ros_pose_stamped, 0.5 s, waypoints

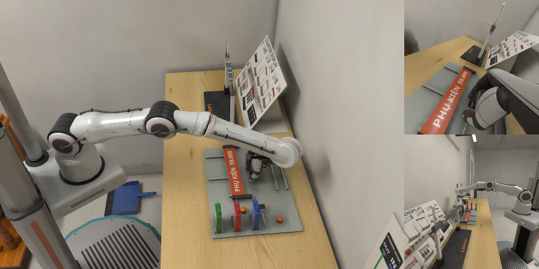R 594 -363 37, -21 13 -97, 54 84 0, 19, tips 21 39 177, 25 95 178, 7 62 106, -14 57 94, -30 56 84. Base. Camera -112 -1056 1168, 42 60 -68, 80 -60 -3
pose: {position: {x: 0.5936, y: -0.3630, z: 0.0367}, orientation: {x: -0.281, y: -0.951, z: -0.035, w: 0.120}}
gripper: {position: 0.0188}
thumb: {thumb_x: 0.0214, thumb_y: 0.0386, thumb_z: 0.1765}
index: {index_x: 0.0247, index_y: 0.0951, index_z: 0.1779}
middle: {middle_x: 0.0066, middle_y: 0.0623, middle_z: 0.1057}
ring: {ring_x: -0.0143, ring_y: 0.0571, ring_z: 0.0937}
little: {little_x: -0.0302, little_y: 0.0557, little_z: 0.0843}
base: {forward: 0.0000, left: 0.0000, turn_left: 0.000}

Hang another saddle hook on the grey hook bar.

pose: {position: {x: 0.5936, y: -0.3631, z: 0.0368}, orientation: {x: -0.281, y: -0.952, z: -0.035, w: 0.119}}
gripper: {position: 0.0092}
thumb: {thumb_x: 0.0216, thumb_y: 0.0469, thumb_z: 0.1765}
index: {index_x: 0.0250, index_y: 0.0916, index_z: 0.1780}
middle: {middle_x: 0.0057, middle_y: 0.0623, middle_z: 0.1057}
ring: {ring_x: -0.0143, ring_y: 0.0571, ring_z: 0.0935}
little: {little_x: -0.0297, little_y: 0.0557, little_z: 0.0843}
base: {forward: -0.0002, left: 0.0002, turn_left: 0.000}
